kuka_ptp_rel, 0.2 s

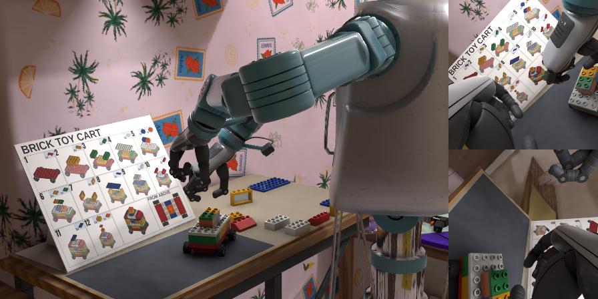R joints 65 -2 -90 90 27 -71 41, 412 139 127, 17 -15 -97, 62 78 -1, 17, tips 17 24 106, 17 70 108, 6 43 74. L joints 63 83 -76 136 48 -52 45, 381 280 205, 0 0 -100, -94 34 0, 17, tips 17 -24 107, 17 -69 108, 6 -44 74. Torso joints 383. Base. Camera -195 1429 585, 39 -89 -23, -92 -39 -2

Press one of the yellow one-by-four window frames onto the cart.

R: GRIP(22.7)
R: SET_thumb({thumb_x 1.0, thumb_y -6.1, thumb_z 9.0})
R: SET_index({index_x -2.0, index_y 8.8, index_z 10.0})
L: GRIP(17.6)
